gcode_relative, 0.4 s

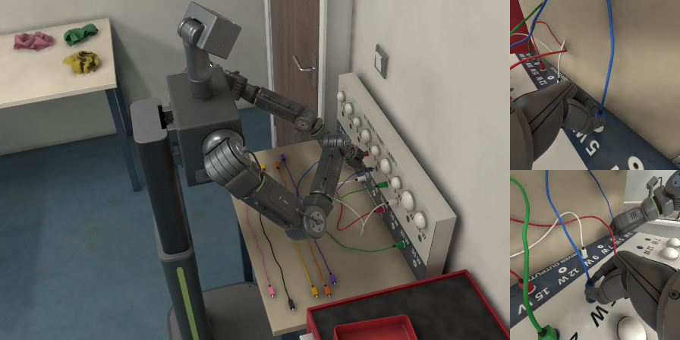R 552 10 168, 72 -29 -63, 0 91 -42, 2, tips 13 29 104, 14 49 105, 5 38 53, -8 36 47, -18 35 43. L 547 244 56, 72 29 -63, 0 91 42, 2, tips 14 -29 104, 13 -50 105, 6 -38 52, -9 -36 47, -18 -35 43. Base. Camera -55 -1282 1440, 13 73 -67, 97 -23 -6

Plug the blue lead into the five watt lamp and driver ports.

T1 G91 G1 X6.4 Y-2.2 Z0.3 A0.0 B0.0 C0.0 S0.0
T2 G91 G1 X7.4 Y0.1 Z0.8 A0.4 B-0.4 C-0.1 S0.1
